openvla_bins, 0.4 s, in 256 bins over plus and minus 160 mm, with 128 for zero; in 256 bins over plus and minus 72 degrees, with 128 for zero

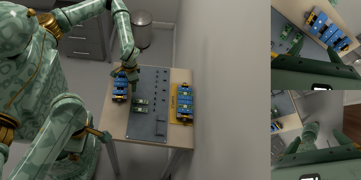R -155 166 667, -1 55 83, -13 83 -55, 110. L -25 -36 1078, 0 55 84, -36 -78 51, 82. Base. Camera 1804, 1 -55 -83

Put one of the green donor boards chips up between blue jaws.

128 128 128 128 128 128 255 146 168 102 128 92 74 190 128 128 128
